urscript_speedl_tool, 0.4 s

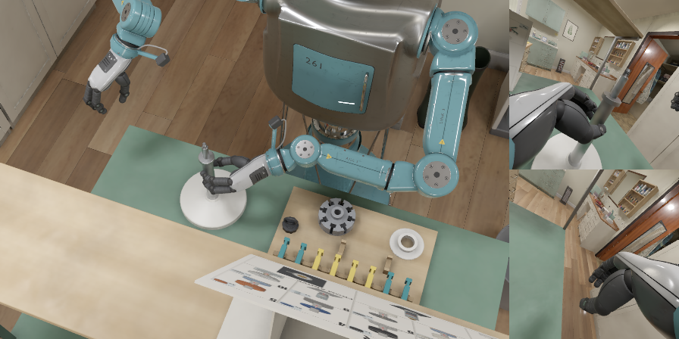R -352 1169 867, -7 100 -5, -82 -9 -56, 35, tips 15 22 125, 21 72 126, 4 72 126. L -132 1251 735, -86 34 38, 43 7 90, 19, tips 15 -31 123, 21 -64 124, 5 -64 124. Base. Camera 1400, -2 86 51, 100 2 0

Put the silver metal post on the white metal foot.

speedl(in_tool([0.047, -0.021, -0.018, 0.01, 0.03, -0.68]), a=5) # right
rq_move(131) # right
set_thumb([0.000, -0.014, 0.000]) # right
set_index([0.000, 0.014, 0.000]) # right
set_middle([0.000, 0.015, 0.000]) # right
speedl(in_tool([-0.001, 0.000, -0.006, 0.00, 0.00, 0.00]), a=5) # left
rq_move(197) # left
set_thumb([-0.006, 0.062, 0.022]) # left
set_index([0.003, -0.046, 0.015]) # left
set_middle([0.000, -0.026, 0.009]) # left
set_base([0.000, 0.000, 0.000])
